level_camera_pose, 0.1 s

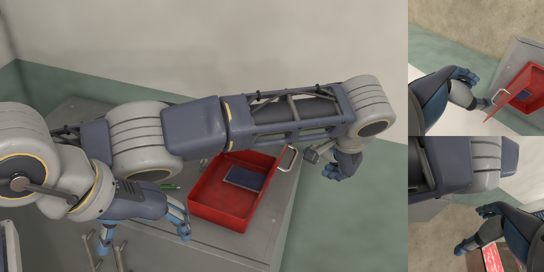R -78 429 327, 0 100 0, 92 0 40, 81, tips 13 -10 103, 18 89 104, 3 90 105, -11 90 102. L 223 536 583, -41 62 66, -71 -68 20, 45, tips 13 -11 105, 17 -68 105, 3 -68 106, -11 -68 102. Camera 774, 0 63 78, 100 0 0
R480607332500600500592500540081t500500500i500500500m500500500r500500500 L556634396459562566429432520045t500500500i500500500m500500500r500500500

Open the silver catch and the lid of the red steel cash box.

L556634395458563565429433520045r500501500
